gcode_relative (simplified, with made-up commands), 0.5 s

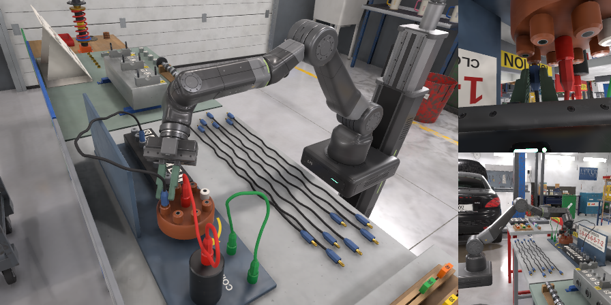R 846 98 131, 46 63 -62, -82 57 -2, 14. Base. Camera 1021 575 590, -47 -68 -57, -84 53 6

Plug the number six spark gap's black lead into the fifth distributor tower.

G91 G1 X-0.5 Y0.8 Z-14.5 A-0.8 B0.3 C0.0 S0.4
